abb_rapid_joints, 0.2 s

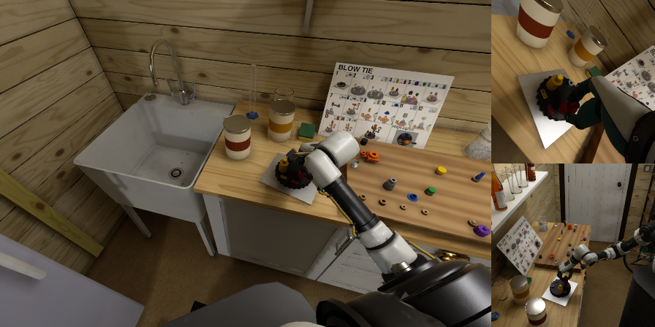R joints 0 37 120 20 -82 30, 431 -383 996, 0 -3 -100, 97 -26 0, 23, tips 15 27 124, 24 64 125, 6 65 125, -10 43 56, -22 42 51. Torso joints 447. Base. Head -21 48. Camera 64 -33 1548, 62 -24 -75, -36 -93 0
MoveAbsJ [-0.4,36.8,119.8,19.5,-82.0,30.4], vmax, fine, tool0;
g_MoveTo 22.5;
Set_thumb [14.8,26.7,124.5];
Set_index [23.7,63.9,125.2];
Set_middle [6.2,64.6,125.2];
Set_ring [-10.1,43.3,55.8];
Set_little [-21.7,41.5,51.2];
Set_torso [447.4];
Set_base [0.0,0.0,0.0];
Set_head [-21.0,48.1];

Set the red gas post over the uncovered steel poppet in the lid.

MoveAbsJ [-0.5,36.3,119.3,19.1,-81.4,30.0], vmax, fine, tool0;
g_MoveTo 7.7;
Set_thumb [16.0,38.4,121.6];
Set_index [22.4,58.6,123.2];
Set_middle [6.0,58.3,122.9];
Set_ring [-10.4,42.8,56.0];
Set_little [-21.1,41.0,51.6];
Set_base [0.0,-0.1,0.0];
